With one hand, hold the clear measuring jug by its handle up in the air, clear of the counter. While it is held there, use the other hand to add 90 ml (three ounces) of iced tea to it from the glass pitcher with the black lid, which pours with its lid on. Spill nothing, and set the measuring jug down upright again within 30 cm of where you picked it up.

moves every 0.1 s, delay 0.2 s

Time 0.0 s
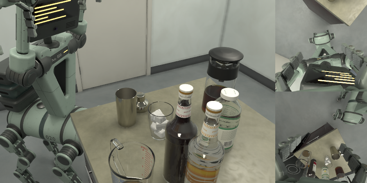C532 R418562413500600500533500594116e400541485 L452562512500600500467500406116e436541586

hold
R501501499500497499500 L502501499500500499500
R504503497501492497500e504501497 L505502498499500498500e505501501
R506506494502486495500e502501494 L509503496498500497500e509503501
R509508492502481493500e495499491 L513504494498500495500e509503501
R510510490502477490500e495499490 L515506491497501493500e505501501
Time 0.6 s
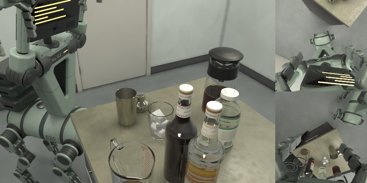C532 R419562412502600500528499596116e401541485 L453562512502600499467500406116e437542586

R511511489501473488500e494499489 L518507490496501492500e502500503
R512513488500472487500e495500488 L523509489496500491500e501500503
R513514488499472487500e494500488 L526511488496500489500e504502504
R512515487497473487500e495500488 L527513487495501488500e512504505
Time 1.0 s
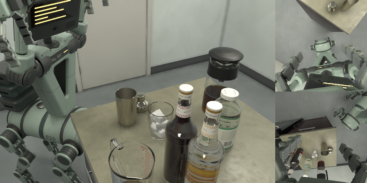C532 R424567407517598507487495599116e399541480 L461565508513599494466499406116e439542586

R512515487496473486500e494500488 L527513486495501488500e515506506
R512515487495473485500e496501487 L528513486495500489500e517507505
R512516487494473485460e500502487 L528514485495500489500e517507504
R512517487493474484460e498502486 L528515486495501488500e520509505
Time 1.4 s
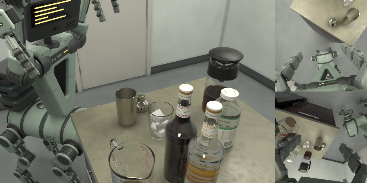C532 R429574402533593514447506585116e396541474 L474571502530595487465498406116e444544588

R512517487492475484460e497503485 L527515487495501488500e520510505
R511517487491476483460e498504485 L526515487495501488500
R511518487490476483460e501504485 L527515486495500488500
R511518487488477483460e498504484 L527516486495500489500
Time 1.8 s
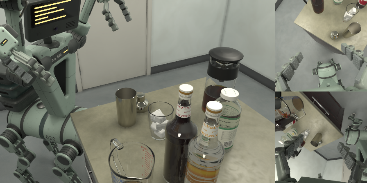C532 R435582396548585520423530556100e395542468 L486578496546587480464498407116e452548589

R511518487487478483460e498505483 L526516487495501489500
R511518488487478482469e497506482 L526516487495501489500
R511518488486479481500e500507480 L526516487495500488500
R512519487485480481500e499508480 L526517487495500488500
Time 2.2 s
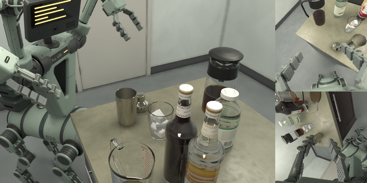C532 R440590390561575526421558519042e395545460 L498585490560576474463497407116e455549590

R512519488484481481500e500509480 L526517487495501488500
R511518489483482481500e496509479 L526517487496501488500
R511519488483483480500e498510479 L525517488496500489500
R511519488482484480500e500512478 L525517488495500489500
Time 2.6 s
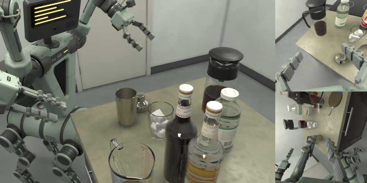C532 R445598385573561531441579482033e395548451 L509592484572562468461498408116e456550588

R511519489481486480500 L526518487495500488500
R512518490481487479500e497513479 L526517488495500488500
R511518490480487479500e501516478 L526516488495500488500
R512519491480489479500e496516477 L527517488495500487500
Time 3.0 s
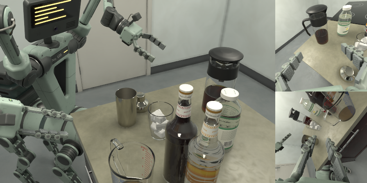C532 R450606380582546534475582449033e393553441 L521600478581546464461498408116e458551583

R512518491480490479500 L526517487495500487500
R511517491479491479500 L524516487495500487500
R512517492478493478500e502520480 L525516488495500488500
R512517493478494478500e505521481 L523514489496500488500
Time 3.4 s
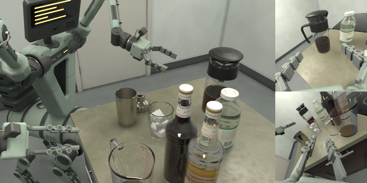C532 R455614376587531537507568427033e391560431 L531606473588529462460499408116e462556574

R512517494478495479500 L521512491496500489500
R511515494479497479500 L516510492496501491500
R510513495481498481500 L513509493497500493500
R508511497485499485500 L511507495498500494500
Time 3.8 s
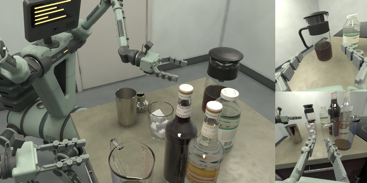C532 R461622373591512539534529411033e391570421 L542614468591509460460499408116e469564565

R506508497488500489500 L508505496499500495500
R504504499493500493500 L505502498499500497500
hold
R500500500499500500500
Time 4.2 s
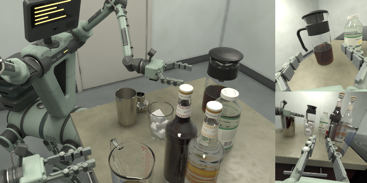C532 R464626371592500539539501408033e389578415 L546616465592501460460500408116e473570560

hold
hold
R502500501 L503500499
R505499503 L509498497
